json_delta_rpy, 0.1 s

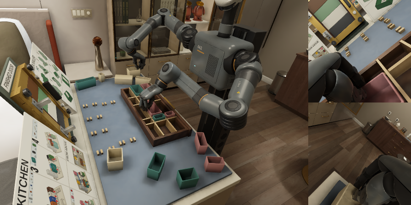R 332 -432 83, -2 -1 -100, -100 -8 2, 0, tips 17 41 123, 24 56 125, 6 54 124, -13 40 63. L 478 21 76, 1 2 -100, -100 1 -1, 0, tips 16 -39 123, 24 -53 125, 6 -53 124, -14 -43 56. Base. Camera 826 704 632, -41 -72 -56, -89 45 7

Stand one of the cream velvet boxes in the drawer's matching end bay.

{"right": {"position": {"x": -0.1, "y": 0.2, "z": 13.1}, "ring": {"ring_x": 0.0, "ring_y": 0.0, "ring_z": -1.6}}}
